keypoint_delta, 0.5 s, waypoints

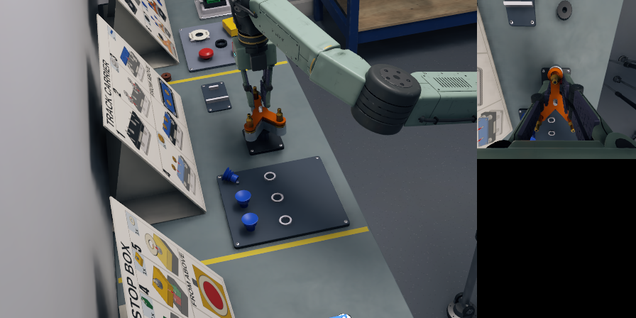R -26 832 1158, 0 100 0, 98 0 20, 20. Camera 923, -5 66 75, 100 8 0

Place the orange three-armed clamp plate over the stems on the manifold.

R500505500485499497515499503
